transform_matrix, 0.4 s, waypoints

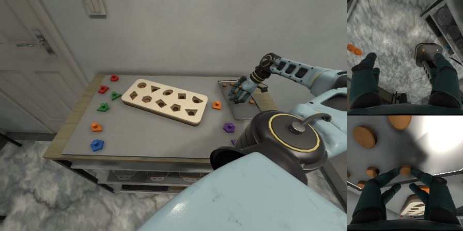R 276 -645 39, 31 21 -93, -57 82 0, 21, tips 18 -18 131, 19 19 131, -19 17 131, -19 -17 131. L 381 421 247, 0 0 -100, 0 -100 0, 112, tips 19 66 131, 19 -66 131, -19 -66 131, -19 66 131. Base. Head -43 51. Camera 106 -52 546, 46 -43 -78, -68 -73 0
right matrix: -0.760 -0.572 0.307 0.276 -0.531 0.820 0.214 -0.645 -0.374 -0.001 -0.927 0.039; gripper: 0.021; thumb: 0.018 -0.018 0.131; index: 0.019 0.019 0.131; middle: -0.019 0.017 0.131; ring: -0.019 -0.017 0.131
left matrix: 1.000 0.000 -0.002 0.381 0.000 -1.000 0.000 0.421 -0.002 0.000 -1.000 0.247; gripper: 0.112; thumb: 0.019 0.066 0.131; index: 0.019 -0.066 0.131; middle: -0.019 -0.066 0.131; ring: -0.019 0.066 0.131
base: 0.000 0.000 0.000
head: -0.753 0.892

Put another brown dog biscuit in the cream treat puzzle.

right matrix: -0.760 -0.572 0.307 0.280 -0.531 0.820 0.212 -0.643 -0.374 -0.002 -0.928 0.056; gripper: 0.005; thumb: 0.018 -0.014 0.130; index: 0.019 0.012 0.129; middle: -0.019 0.012 0.129; ring: -0.019 -0.012 0.129
left matrix: 1.000 0.000 -0.001 0.382 0.000 -1.000 0.000 0.420 -0.001 0.000 -1.000 0.247
